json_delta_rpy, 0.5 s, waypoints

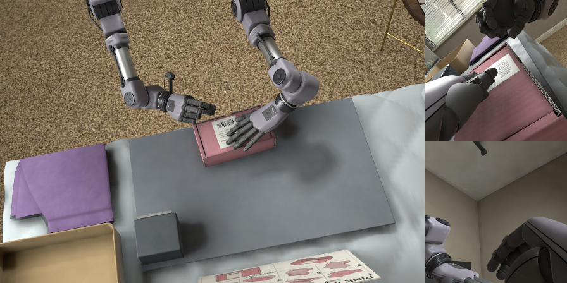R 331 -22 817, 47 86 -20, 60 -15 79, 20, tips 15 30 124, 22 65 125, 5 65 125, -11 40 66, -27 38 59. L 424 96 744, 6 -14 -99, -7 99 -15, 29, tips 55 -104 74, 30 -142 98, 5 -154 101, -20 -145 97, -44 -122 85. Base. Camera 1212 -178 2216, -48 8 -87, 31 95 -9

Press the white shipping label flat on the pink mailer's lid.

{"right": {"position": {"x": -0.8, "y": -13.3, "z": 0.2}, "rotation": {"roll": -12.1, "pitch": -2.2, "yaw": 1.2}, "grip": 0.08, "thumb": {"thumb_x": 0.0, "thumb_y": 7.3, "thumb_z": 0.0}, "index": {"index_x": -0.2, "index_y": -5.6, "index_z": 0.0}, "middle": {"middle_x": 0.0, "middle_y": -7.6, "middle_z": 0.1}, "ring": {"ring_x": 0.0, "ring_y": 0.0, "ring_z": 0.1}, "little": {"little_x": 0.0, "little_y": 0.0, "little_z": 0.1}}, "left": {"position": {"x": -3.0, "y": 4.4, "z": -8.8}, "rotation": {"roll": 3.5, "pitch": 1.0, "yaw": 0.4}, "grip": 0.16, "thumb": {"thumb_x": 0.0, "thumb_y": -0.4, "thumb_z": 0.2}, "index": {"index_x": -1.0, "index_y": 5.0, "index_z": 5.0}, "middle": {"middle_x": 0.0, "middle_y": 18.0, "middle_z": 17.0}, "ring": {"ring_x": 0.0, "ring_y": 0.4, "ring_z": 0.3}, "little": {"little_x": 0.1, "little_y": 0.0, "little_z": 0.0}}, "base": {"forward": -0.2, "left": 0.2, "turn_left": 0.0}}
